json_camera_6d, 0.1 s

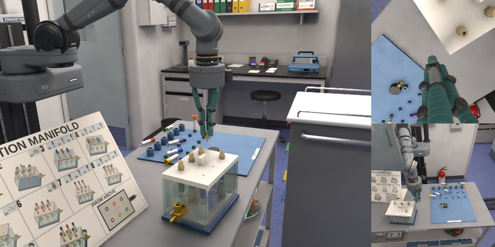R 65 22 965, 3 95 32, -37 30 -88, 11. Base. Camera 509, -3 -95 -31
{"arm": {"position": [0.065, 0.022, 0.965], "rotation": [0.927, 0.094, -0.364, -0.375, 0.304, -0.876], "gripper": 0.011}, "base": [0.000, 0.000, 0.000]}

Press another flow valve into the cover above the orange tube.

{"arm": {"position": [0.067, 0.031, 0.913], "rotation": [0.926, 0.091, -0.365, -0.375, 0.301, -0.877], "gripper": 0.000}, "base": [0.000, 0.000, 0.000]}
